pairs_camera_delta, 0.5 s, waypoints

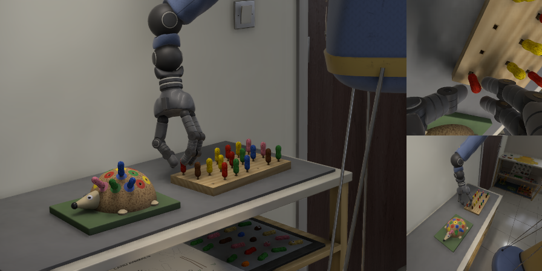R -58 58 1722, 13 98 -13, 89 -17 -43, 18, tips 0 -21 176, 15 19 178, -15 19 178. Base. Camera 1357, -3 -97 -25

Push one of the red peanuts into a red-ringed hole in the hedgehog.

position x=+1 y=+4 z=+1 rotation rx=-0.2 ry=+0.2 rz=+0.3 grip=-6 thumb thumb_x=+0 thumb_y=+7 thumb_z=+0 index index_x=+0 index_y=-10 index_z=-2 middle middle_x=+0 middle_y=+0 middle_z=+0 | base forward=+0 left=+0 turn_left=+0.0
